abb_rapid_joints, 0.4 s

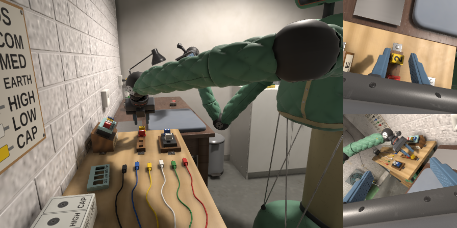R joints 19 29 34 132 -90 92 6, 583 -422 301, 64 73 -23, 63 -68 -38, 110. L joints 92 23 -101 84 -62 53 -48, 848 -116 67, -8 -57 -82, -99 14 0, 37. Torso joints 572. Base. Camera 947 765 320, -24 -94 -25, -97 26 -2
T_ROB_R: MoveAbsJ [18.8,29.1,34.2,131.6,-89.5,91.8,6.1], vmax, fine, tool0;
T_ROB_R: g_MoveTo 110.0;
T_ROB_L: MoveAbsJ [91.8,22.5,-101.1,83.8,-61.8,53.2,-47.8], vmax, fine, tool0;
T_ROB_L: g_MoveTo 36.7;
Set_torso [572.3];
Set_base [0.0,0.0,0.0];

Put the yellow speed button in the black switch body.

T_ROB_L: MoveAbsJ [91.2,22.5,-101.2,83.5,-62.2,52.8,-48.1], vmax, fine, tool0;
